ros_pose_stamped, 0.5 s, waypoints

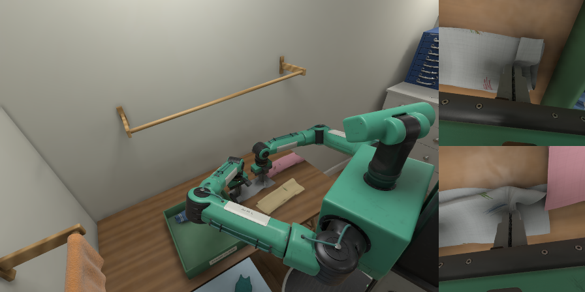R 556 -109 809, 0 1 -100, -31 -95 -1, 2. L 597 46 809, 0 -1 -100, 32 95 -1, 2. Base. Camera 29 605 1730, 61 -52 -60, -71 -69 -13
right_pose: {position: {x: 0.5564, y: -0.1088, z: 0.8092}, orientation: {x: -0.988, y: 0.154, z: 0.001, w: 0.003}}
right_gripper: {position: 0.0020}
left_pose: {position: {x: 0.5972, y: 0.0465, z: 0.8086}, orientation: {x: 0.161, y: 0.987, z: -0.005, w: 0.002}}
left_gripper: {position: 0.0018}
base: {forward: 0.0000, left: 0.0000, turn_left: 0.000}

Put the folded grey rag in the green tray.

right_pose: {position: {x: 0.5564, y: -0.1088, z: 0.7992}, orientation: {x: -0.988, y: 0.152, z: -0.003, w: 0.003}}
right_gripper: {position: 0.0009}
left_pose: {position: {x: 0.5972, y: 0.0465, z: 0.7986}, orientation: {x: 0.157, y: 0.988, z: -0.003, w: 0.005}}
left_gripper: {position: 0.0033}
base: {forward: 0.0001, left: 0.0000, turn_left: 0.000}
